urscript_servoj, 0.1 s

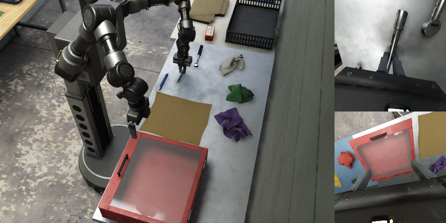R joints 149 -5 140 105 34 48 173, 484 -407 414, 0 0 -100, 0 100 0, 110. L joints 85 49 -124 114 -56 -17 61, 404 347 12, 0 0 -100, 100 1 0, 15. Torso joints 842. Base. Camera 928 -1167 1545, -25 59 -77, 93 36 -3
servoj([2.6085, -0.0816, 2.4501, 1.8348, 0.5950, 0.8305, 3.0120]) # right
rq_move(0) # right
servoj([1.4910, 0.8569, -2.1676, 1.9825, -0.9724, -0.2973, 1.0561]) # left
rq_move(221) # left
set_torso([0.842])
set_base([0.000, 0.000, 0.0000])

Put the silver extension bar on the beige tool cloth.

rq_move(237) # left
set_base([0.000, 0.000, -0.0001])
